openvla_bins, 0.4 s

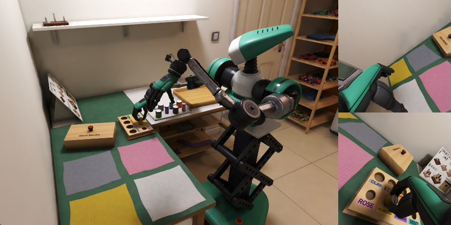R -181 39 1507, -2 89 46, -94 13 -30, 20, tips 16 30 124, 24 63 125, 6 66 125, -10 43 56, -22 42 51. L -35 -36 1005, 0 89 46, 86 -24 45, 96, tips 15 12 123, 21 -106 124, 4 -106 125, -13 -107 122, -28 -104 102. Base. Camera 815, 0 -88 -47

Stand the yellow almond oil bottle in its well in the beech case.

128 128 128 128 128 128 65 128 120 130 129 133 129 128 133 130 128 128 128 128 128 128 128 128 128 128 128 128 255 128 128 128 128 128 128 128 128 128 128 128 128 128 128 128 128 128 128
